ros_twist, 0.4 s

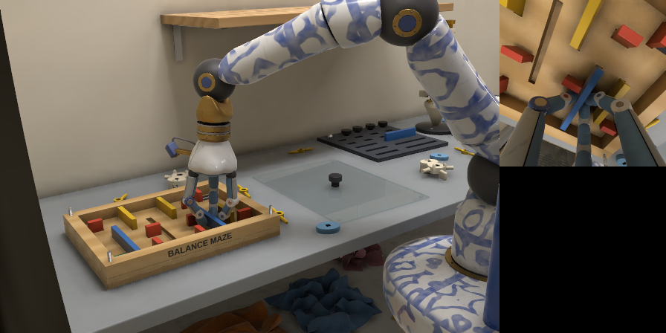R 362 410 34, 0 8 -100, -2 -100 -8, 9, tips 0 -18 147, 9 6 145, -6 6 145. Base. Camera -450 831 433, 81 -50 -32, -54 -84 -3

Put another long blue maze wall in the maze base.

twist: {linear: {x: 0.001, y: -0.004, z: 0.059}, angular: {x: 0.00, y: 0.00, z: 0.00}}
gripper: {position: 0.026}
thumb: {thumb_x: 0.000, thumb_y: -0.011, thumb_z: -0.002}
index: {index_x: 0.019, index_y: 0.009, index_z: 0.003}
middle: {middle_x: -0.027, middle_y: 0.009, middle_z: 0.002}
cmd_vel: {linear: {x: 0.000, y: 0.000}, angular: {z: 0.000}}
